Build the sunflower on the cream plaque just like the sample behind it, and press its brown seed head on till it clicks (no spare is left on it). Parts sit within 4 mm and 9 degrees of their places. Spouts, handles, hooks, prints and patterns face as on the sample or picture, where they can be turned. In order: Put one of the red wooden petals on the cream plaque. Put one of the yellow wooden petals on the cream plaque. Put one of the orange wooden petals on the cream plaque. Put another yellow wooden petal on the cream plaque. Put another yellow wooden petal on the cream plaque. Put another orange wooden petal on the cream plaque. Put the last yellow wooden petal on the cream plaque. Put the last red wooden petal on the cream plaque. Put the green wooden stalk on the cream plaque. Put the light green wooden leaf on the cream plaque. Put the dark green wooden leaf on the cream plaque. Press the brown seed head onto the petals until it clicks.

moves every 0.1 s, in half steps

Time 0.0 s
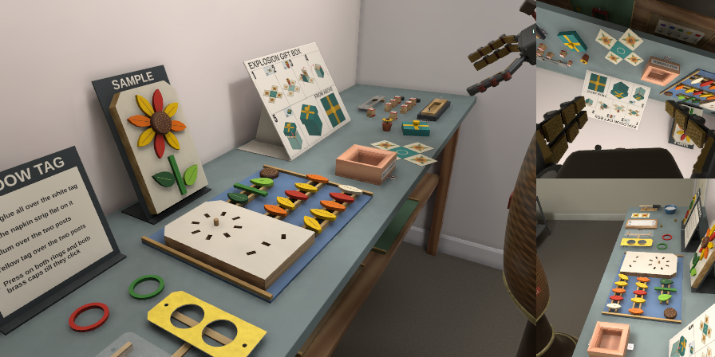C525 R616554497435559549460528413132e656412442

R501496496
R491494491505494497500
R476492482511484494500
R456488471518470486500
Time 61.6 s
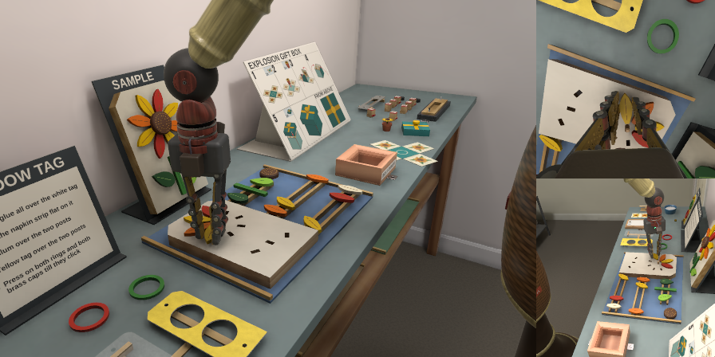C525 R467600411500600501402500522023e542457403

R507504497
hold
R506504499
hold
R506506499
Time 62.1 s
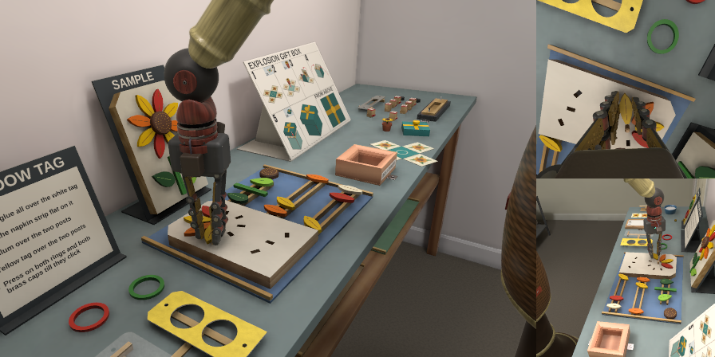C525 R467600411500600501402500522023e542457403

R506506499500500500500
R506508499
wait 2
R506506501
hold
R506504501
hold
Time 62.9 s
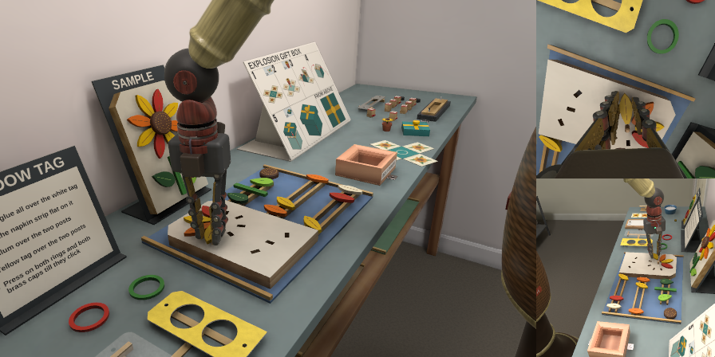C525 R467600411500600501402499522023e542457403

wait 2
R504504503
R501504504
R501504506
R501504508
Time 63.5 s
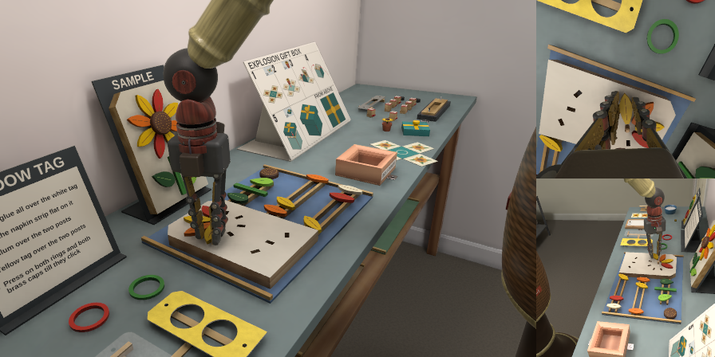C525 R467600411500600501402500522023e542457404

R501502510
R500502512
hold
R504502503502502500500
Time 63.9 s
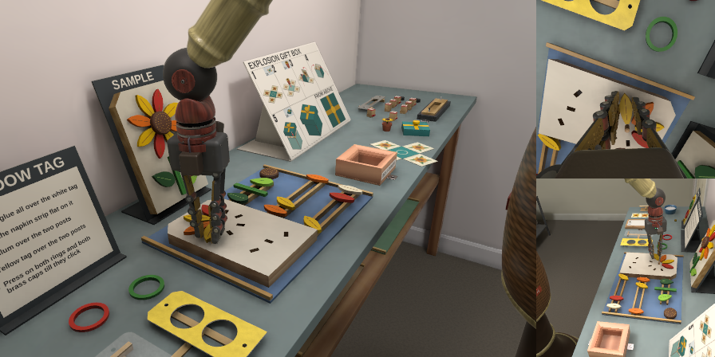C525 R467600413500600500402500522023e542458404

hold
R507502497500502500500
hold
hold
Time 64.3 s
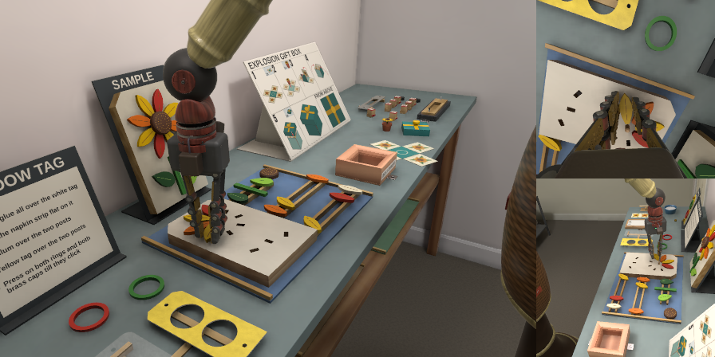C525 R467600412500600501403500523023e542457404

R508504499500500500500
hold
R510504499
R512504500
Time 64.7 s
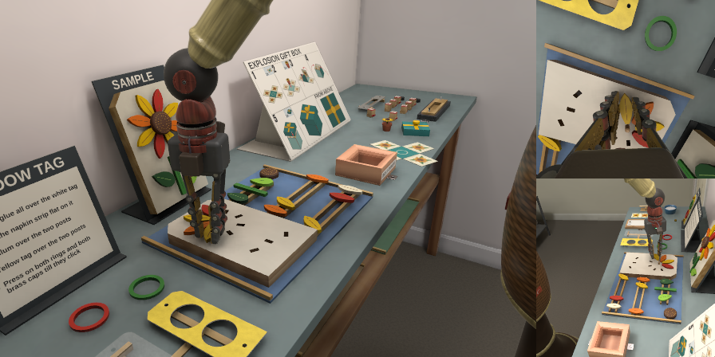C525 R467600412500600501403499523023e542457404

R514504498
R516506498
R517506496
R521506497
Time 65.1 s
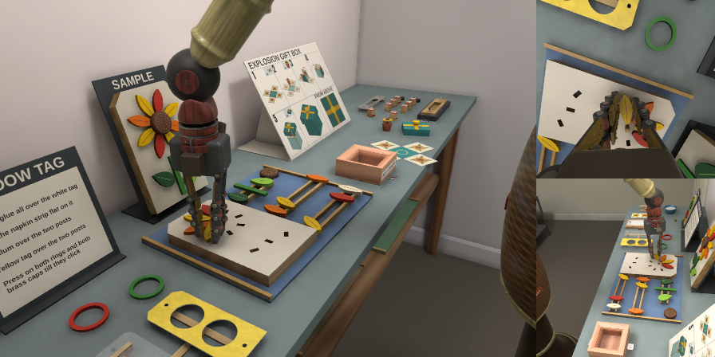C525 R467600412498600502403498523023e543456404

R521506495
R515506494
R511506494
R509508493
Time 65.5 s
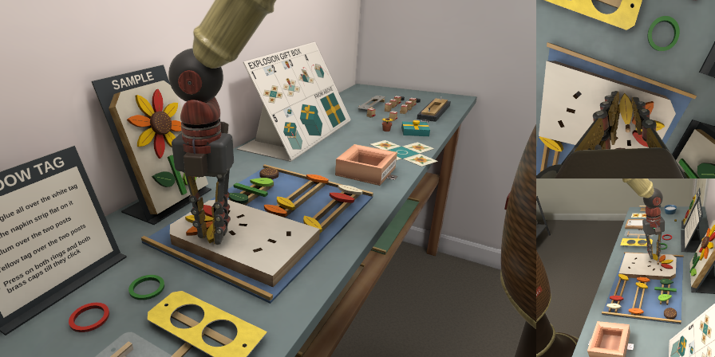C525 R468600412499600502403498523023e543456403

R507506491
R508506489
R507506491
R507506497
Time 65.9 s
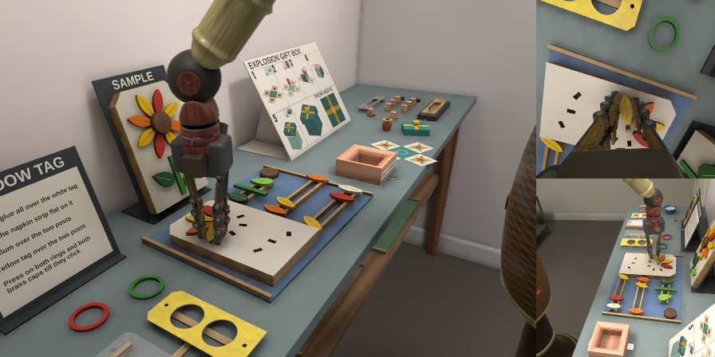C525 R468601412499600502403499523023e543456403

R506506499
R506506499498498500500
hold
R506504499
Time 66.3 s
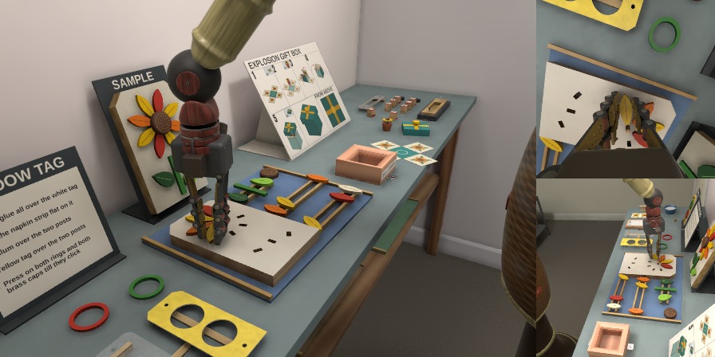C525 R468601412500600502403499522023e543457403

hold
R506506501
hold
R504504499498502500500
R502504498
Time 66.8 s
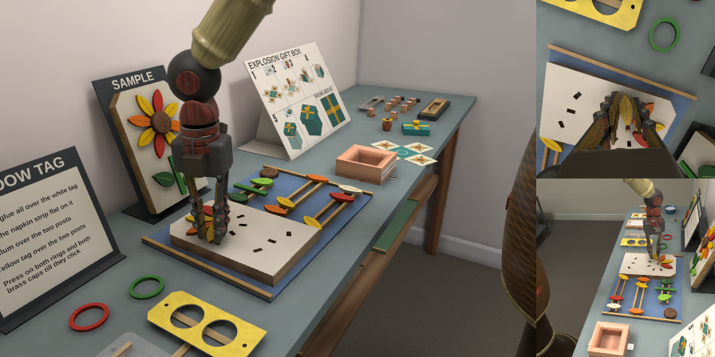C525 R468601412500600501403499523023e543457403

R501504496
R499504494500500500500
R495504493
R493504493
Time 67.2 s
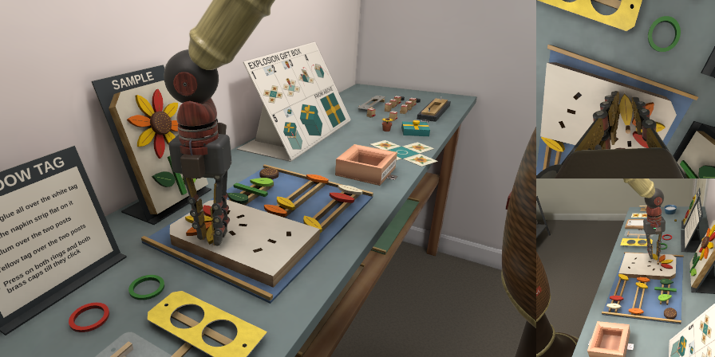C525 R468601412501600502403501523023e542458403

R493502491
R491502491
R495500495
R500500498
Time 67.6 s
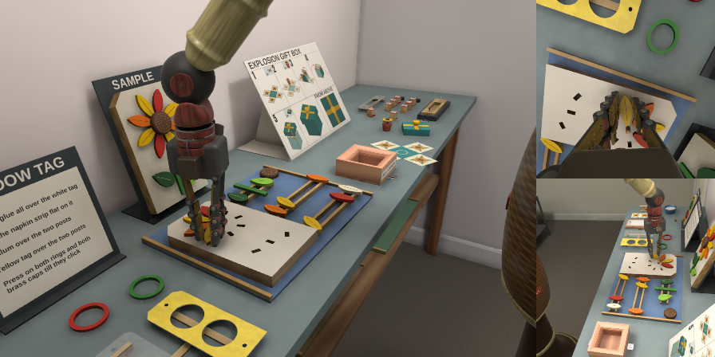C525 R467601411501600502403501523023e542458403

R502500500498502502500
R504502501500502502490
R506502501500502502500
hold
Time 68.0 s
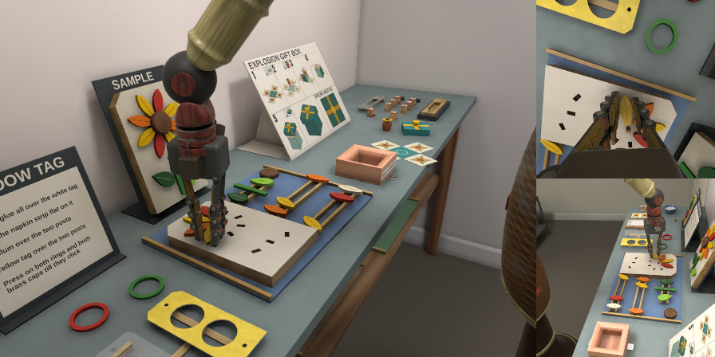C525 R467601411500600501403500524023e542458403

R504502501
R502502502
hold
hold
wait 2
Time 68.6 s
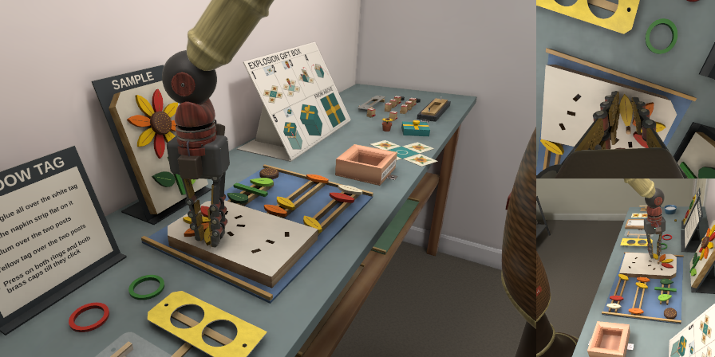C525 R467601411500600501403500525023e542458403

R502502502500500500510
R502504502500500500505
hold
hold
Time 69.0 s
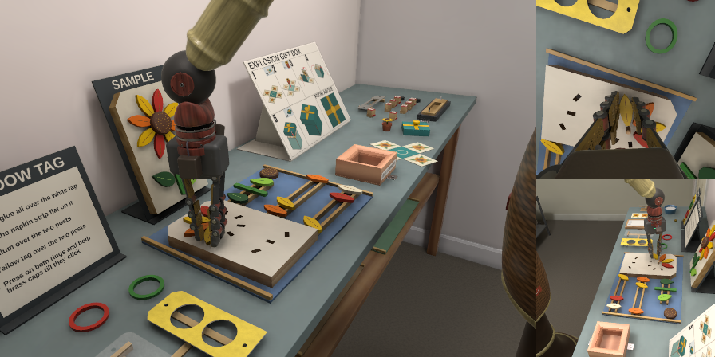C525 R467601411501600501403500525024e542458403

hold
R502496500
R506482499
R506470501500500502486
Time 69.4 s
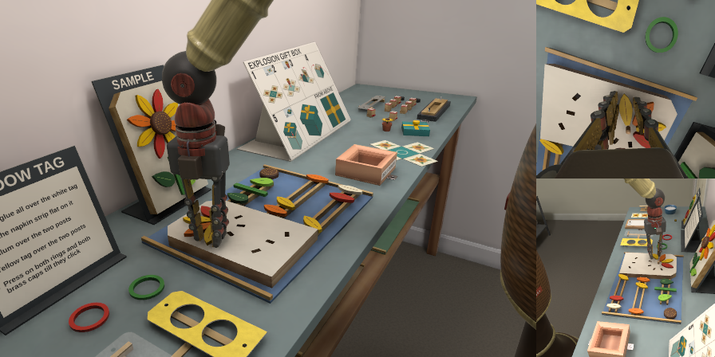C525 R467600411500600501403500525027e542458403

R504472511
R507486519
R508496517
hold
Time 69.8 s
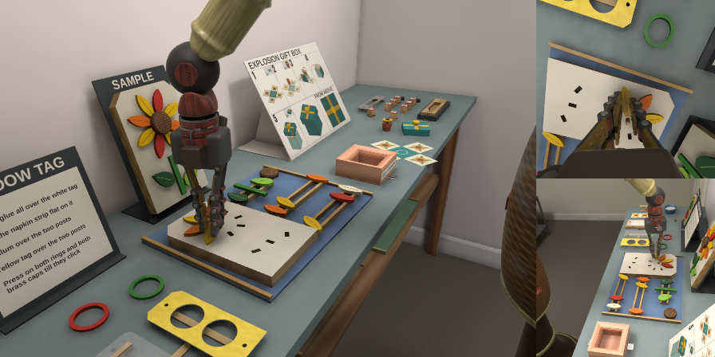C525 R468598414500600501403500525014e543455405

R502502500
R502508498
R502512498
R502520498
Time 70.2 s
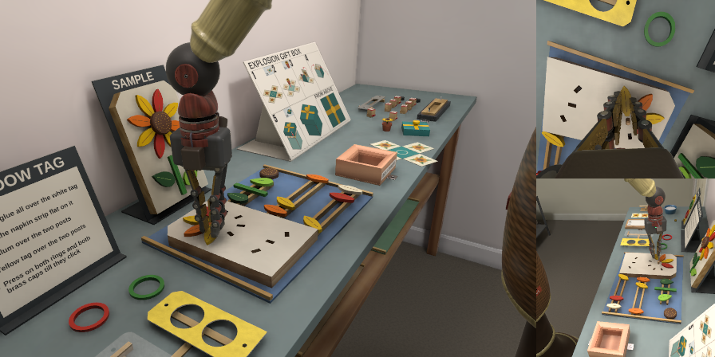C525 R468599414500600501403500525014e543456405

R502526498
R504530499
R504530499
R504528499500500500497
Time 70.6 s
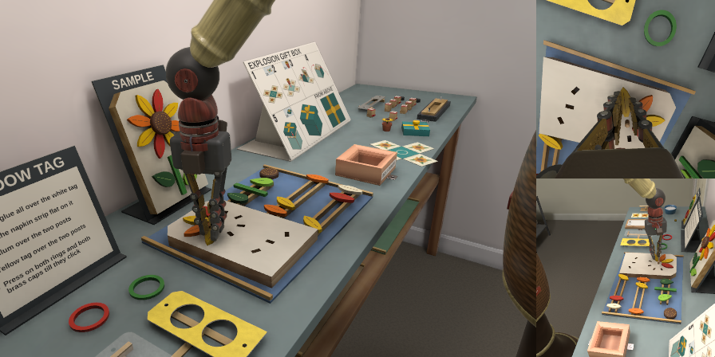C525 R468600414500600501403500525014e542458405

R504522499500500500496
R506522499498500500508
hold
R506522499
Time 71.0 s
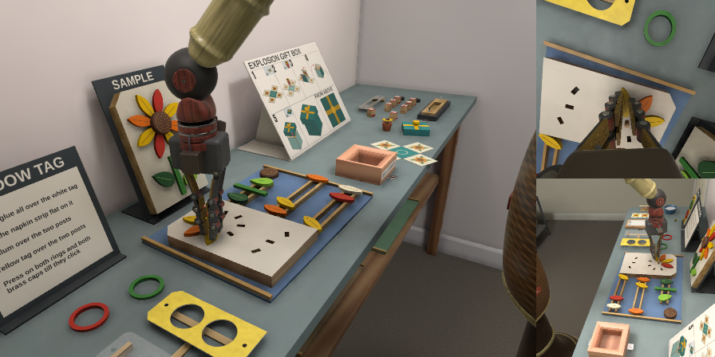C525 R467600414501600501403500525010e542459405

hold
hold
hold
R508522497
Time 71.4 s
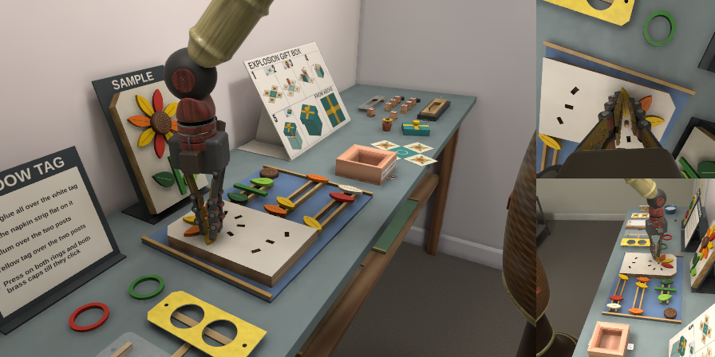C525 R467600414501600501403500525012e542459405

hold
hold
R508504497
R510488499500496502517
R523470511500486502500
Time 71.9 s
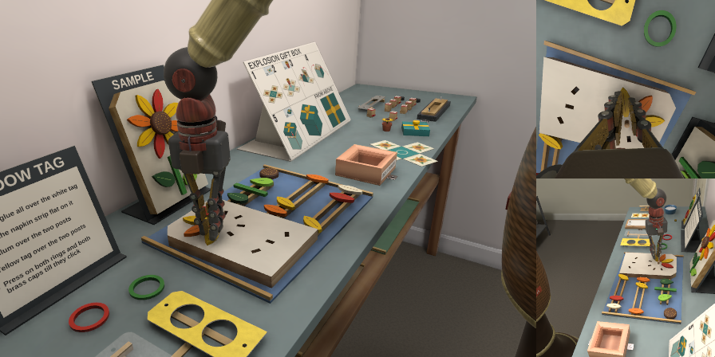C525 R467600414501600501403501524012e542457405

R540456530500472502500
R566456558500456500500
R587470579500446500500
R596486591500442500500
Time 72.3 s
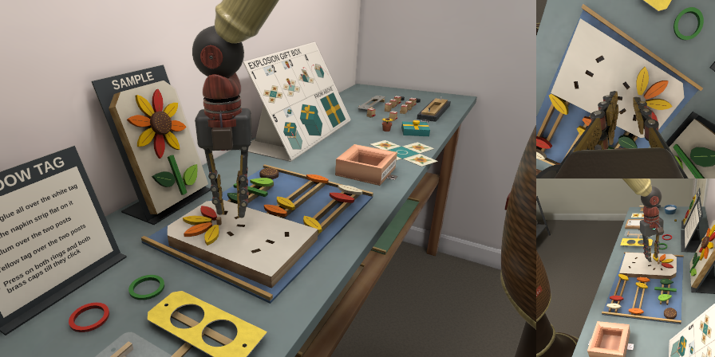C525 R480593425500600501400500495029e550446411

R596498593500442498500
R596510591500440498500
R589520582500442498500
R566526558500454498500
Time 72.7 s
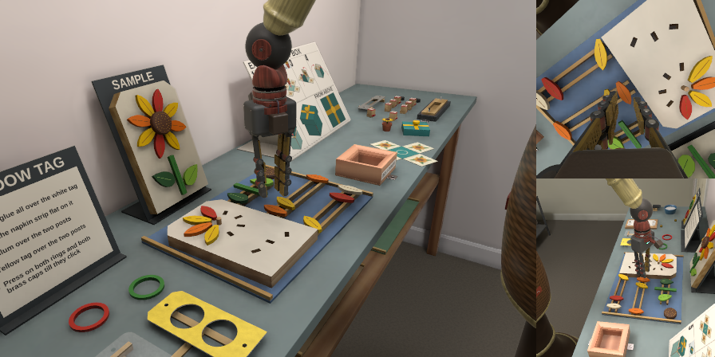C525 R499595444499600501411500454029e558441423

R538526532500470498500
R514516512
R504504503502496500500
hold
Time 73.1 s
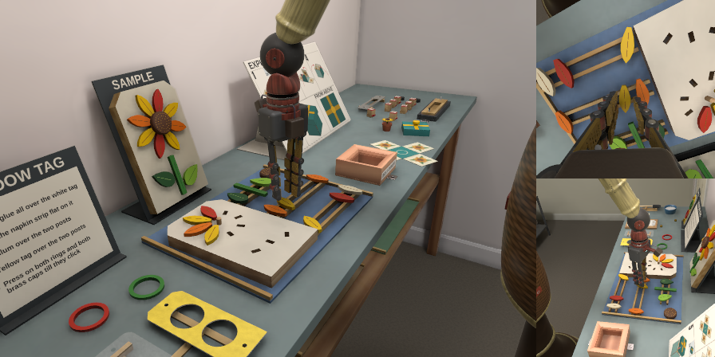C525 R503599449500600501418500443029e558443427

hold
hold
hold
R499500508
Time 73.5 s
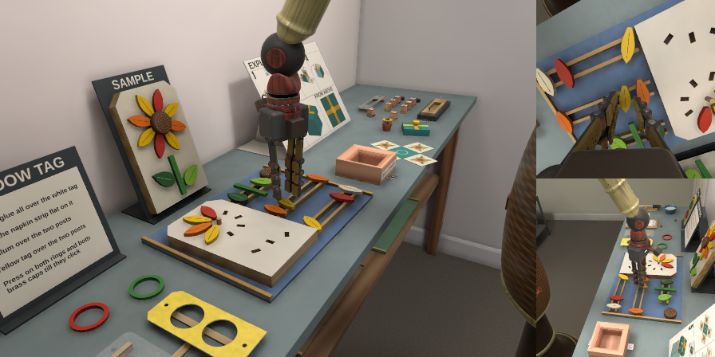C525 R504599449500600501418500443029e558442427

R496502516
R498506514
R501510506
R502514500500500500500
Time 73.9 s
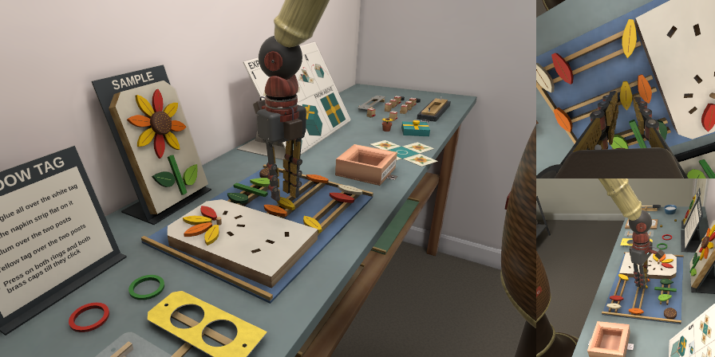C525 R503601451500600501418501443029e557445428

R502516498500500500486
R502514498
R504508501
hold
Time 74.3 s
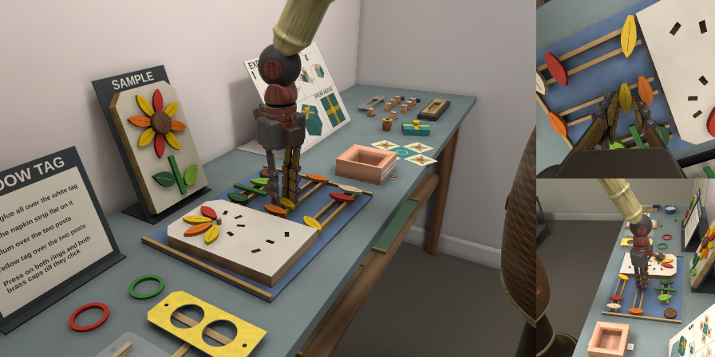C525 R502604451500600501418501443024e556447429

hold
hold
R502482500
R502466498
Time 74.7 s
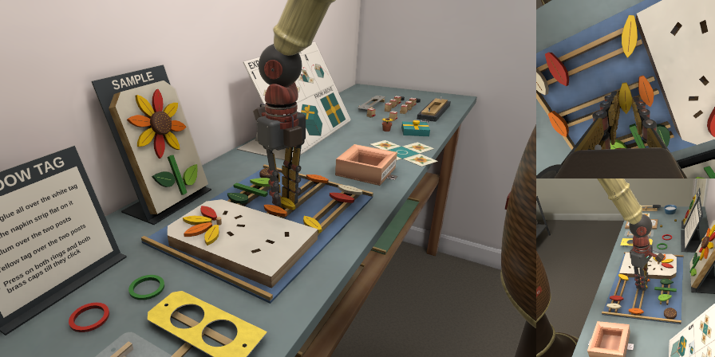C525 R503604451500600501418501443023e556447429

R496448497500506500500
R487442494500516500500
R460438484500534500500
R435444472500552500500
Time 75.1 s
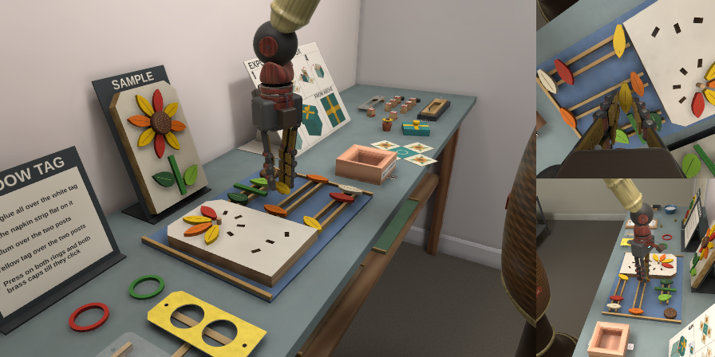C525 R499593449500600501412500453023e559440426

R414466465500562500500
R408494462500566500500
R414524463500566502500
R422538468501562504500
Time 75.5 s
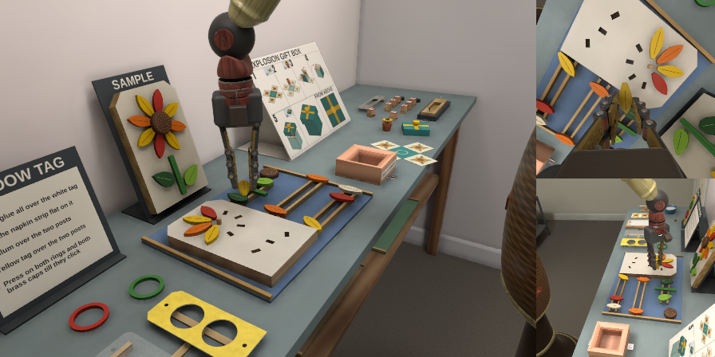C525 R480591441501600501400501498023e551447420

R451542479502544502500
R477532489500526502500
R498516498499512504500
R504502501
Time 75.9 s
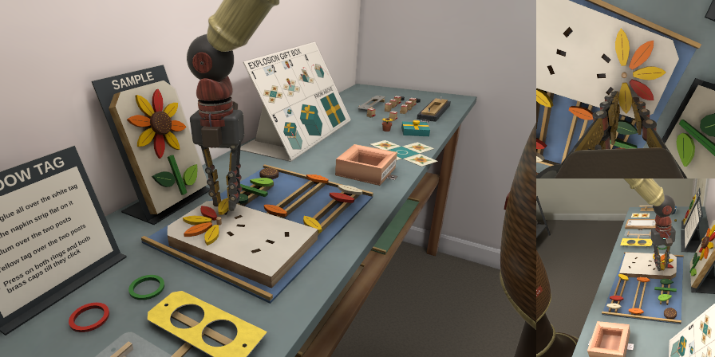C525 R473599438501600501402500521023e546456419

hold
hold
hold
hold
